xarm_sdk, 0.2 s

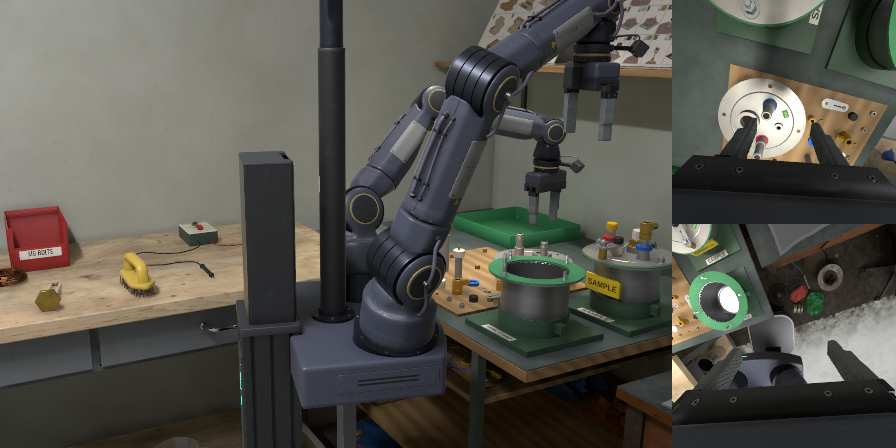R 413 -161 495, 0 0 -100, 0 -100 0, 110. L 591 318 209, 0 0 -100, -91 -42 0, 68. Base. Camera -293 -1360 655, 19 95 -25, 98 -20 -1
right.set_servo_cartesian([412.9, -161.4, 495.4, 180.0, 0.1, 0.0])
right.set_gripper_position(850)
left.set_servo_cartesian([591.4, 317.8, 209.0, 179.8, -0.1, -65.1])
left.set_gripper_position(526)
base.move(0.0, 0.0, 0.0)

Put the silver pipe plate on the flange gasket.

right.set_servo_cartesian([413.0, -161.6, 495.3, 180.0, 0.1, 0.0])
left.set_servo_cartesian([618.5, 364.4, 180.0, 180.2, -0.3, -70.1])
base.move(0.1, 0.0, 0.0)
